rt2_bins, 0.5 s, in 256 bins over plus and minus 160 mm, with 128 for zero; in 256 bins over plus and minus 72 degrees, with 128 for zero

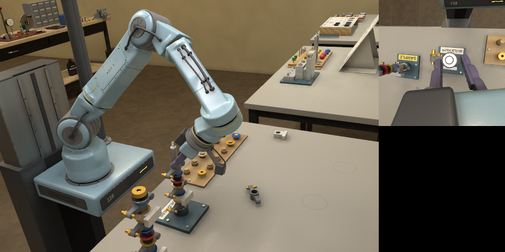R 460 -52 188, -65 -16 -74, -24 97 0, 34. Base. Camera 911 -698 666, -47 77 -43, 87 49 -9

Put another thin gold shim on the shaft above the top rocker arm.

0 163 167 151 128 128 128 107 128 128 128
